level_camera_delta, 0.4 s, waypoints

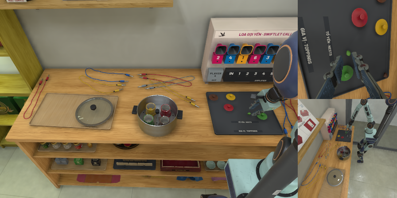R 556 931 767, -4 94 34, -16 -35 93, 26. Base. Camera 1006, -2 73 68, 100 3 0

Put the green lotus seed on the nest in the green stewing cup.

R499544520499500500500
